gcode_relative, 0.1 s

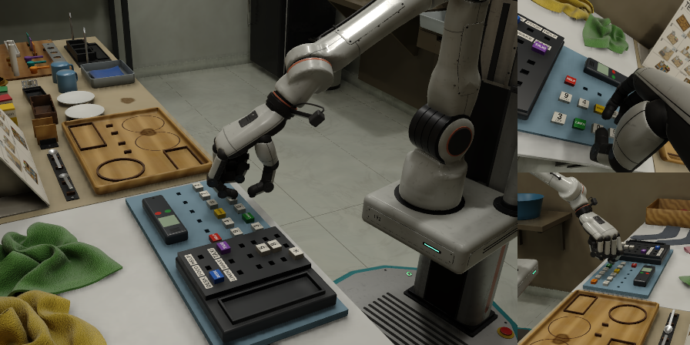R 555 -124 50, 0 1 -100, 89 -46 -1, 7, tips 25 46 155, 25 87 157, 9 62 105, -14 57 94, -31 55 84. Camera 1193 679 655, -57 -67 -47, -77 64 2

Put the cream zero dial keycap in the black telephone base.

G91 G1 X0.0 Y-1.1 Z-3.8 A-0.1 B0.0 C3.6 S6.7
